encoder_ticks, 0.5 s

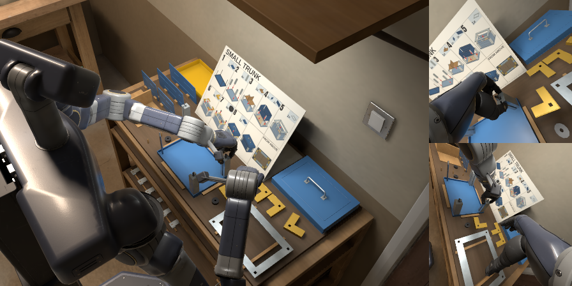R joints 58 49 -67 120 57 -89 2, 422 -148 217, 0 0 -100, 77 64 0, 96, tips 15 -12 123, 21 106 124, 4 106 125, -13 107 122, -28 104 102. L joints 27 54 -85 96 20 -80 64, 517 46 110, 2 0 -100, -100 2 -2, 8, tips 15 -32 124, 15 -64 125, 7 -45 63, -10 -43 56, -22 -42 51. Torso joints 655. Base. Camera -33 -646 1222, 38 53 -76, 81 -59 0
2712,2602,1282,3418,2693,1039,2075,96,15,-12,123,21,106,124,4,106,125,-13,107,122,-28,104,102,2360,2657,1080,3141,2274,1138,2775,8,15,-32,124,15,-64,125,7,-45,63,-10,-43,56,-22,-42,51,655,0,0,2048

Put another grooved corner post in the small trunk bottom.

2712,2602,1282,3418,2693,1039,2075,96,15,-12,123,21,106,124,4,106,125,-13,107,122,-28,104,102,2360,2657,1081,3141,2275,1137,2775,15,15,-27,124,15,-69,126,7,-45,63,-10,-43,56,-21,-42,51,655,0,0,2048
